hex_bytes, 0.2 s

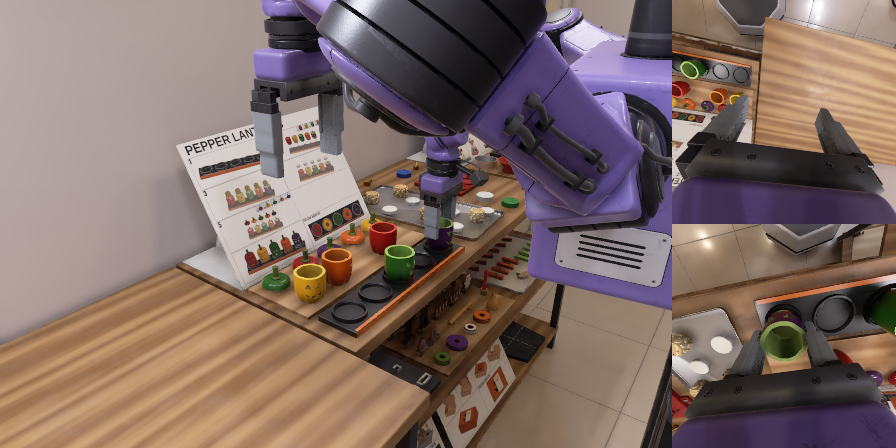R 210 480 1021, 0 100 0, -63 0 -78, 56. L -43 188 611, 0 100 0, -62 0 -78, 94. Base. Camera 1341, -1 42 91, 100 2 0

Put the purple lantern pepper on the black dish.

7FE7FF80E7FB7F680170A800800800800800800000800800800
